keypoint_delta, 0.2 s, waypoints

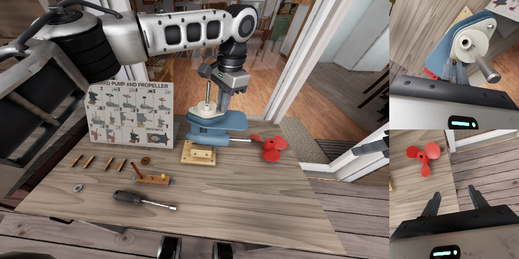R 465 278 196, 3 94 34, 100 0 -9, 66. L 90 244 349, 0 100 0, -40 0 92, 10. Base. Head 5 45. Camera 510, 0 71 71, 100 0 0

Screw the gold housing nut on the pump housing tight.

R500500500 L500500499509500493491500507 B500500500
